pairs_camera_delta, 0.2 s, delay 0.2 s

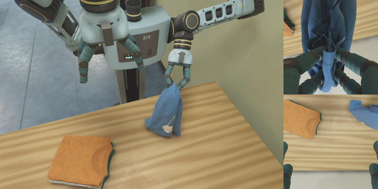R -69 -64 360, -1 60 80, 95 -23 19, 112, tips 19 -66 131, 19 66 131, -19 66 131, -19 -66 131. L 122 -28 578, -13 97 21, 98 15 -10, 2, tips 18 8 132, 19 -10 132, -19 -10 132, -19 9 133. Base. Camera 1567, 1 -60 -80

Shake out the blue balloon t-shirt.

R: position x=+0 y=+0 z=+0 rotation rx=+0.0 ry=-0.1 rz=+0.0 | L: position x=+5 y=+63 z=+5 rotation rx=+2.8 ry=+0.6 rz=-0.4 grip=-2 thumb thumb_x=+1 thumb_y=-30 thumb_z=-20 index index_x=+0 index_y=+42 index_z=-32 middle middle_x=+0 middle_y=+40 middle_z=-31 ring ring_x=+0 ring_y=-42 ring_z=-33 | base forward=+0 left=+0 turn_left=+0.0
